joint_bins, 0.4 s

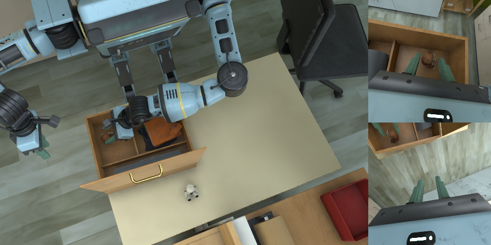R joints 118 80 -63 123 96 -103 -45, 415 -394 1081, 26 0 -96, 96 -4 26, 30. L joints 109 -2 -100 96 77 -40 6, 354 -232 878, -7 -66 -75, -99 11 -1, 46. Torso joints 404. Base. Camera 786 -108 2017, -32 13 -94, 34 94 1

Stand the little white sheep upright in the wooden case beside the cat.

128 128 128 128 128 128 128 70 145 149 143 154 144 115 128 107 128 128 128 128
